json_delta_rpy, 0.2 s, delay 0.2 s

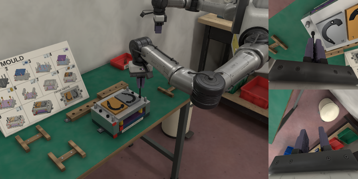R 522 -212 186, 0 1 -100, 28 -96 -1, 28. L 503 375 159, -1 3 -100, 93 37 0, 6. Base. Camera 312 1278 754, 19 -80 -56, -97 -24 1

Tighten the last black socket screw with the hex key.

{"left": {"position": {"x": 0.1, "y": 0.0, "z": -1.8}, "grip": 0.00}}
